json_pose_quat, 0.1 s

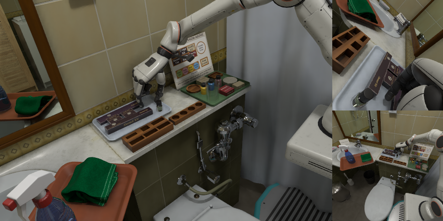R 696 318 30, 14 9 -99, 20 97 11, 29, tips 21 32 176, 21 102 178, 9 62 106, -14 57 94, -30 55 84. Base. Camera -34 878 577, 63 -55 -55, -71 -69 -12
{"arm": {"position": [0.696, 0.318, 0.030], "rotation": [0.063, 0.106, 0.991, 0.051], "gripper": 0.029, "thumb": [0.021, 0.032, 0.176], "index": [0.021, 0.102, 0.178], "middle": [0.009, 0.062, 0.106], "ring": [-0.014, 0.057, 0.094], "little": [-0.030, 0.055, 0.084]}, "base": [0.000, 0.000, 0.000]}

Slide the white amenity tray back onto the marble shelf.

{"arm": {"position": [0.692, 0.289, 0.028], "rotation": [0.060, 0.106, 0.991, 0.048], "gripper": 0.032, "thumb": [0.021, 0.029, 0.177], "middle": [0.009, 0.062, 0.105]}}
